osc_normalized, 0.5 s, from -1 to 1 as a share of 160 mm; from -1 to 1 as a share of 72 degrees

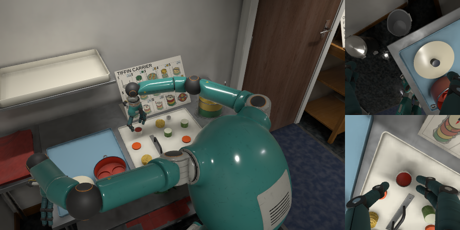R 574 79 868, 0 1 -100, 27 -96 -1, 57, tips 0 -37 146, 12 37 147, -12 37 147. L 371 588 909, 1 -1 -100, 71 -70 1, 126, tips 0 96 131, 12 -95 133, -12 -95 133. Base. Camera -367 611 1844, 59 -49 -65, -65 -76 -1

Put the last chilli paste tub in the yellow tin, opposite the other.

[0.004, -0.014, -0.152, 0.000, 0.000, 0.000, 0.21, 0.000, 0.008, -0.001, 0.000, -0.008, 0.000, 0.000, -0.008, 0.000, 0.000, 0.000, 0.000, 0.000, 0.000, 0.000, -1.00, 0.000, 0.000, 0.000, 0.000, 0.000, 0.000, 0.000, 0.000, 0.000, 0.000, 0.000, 0.000]
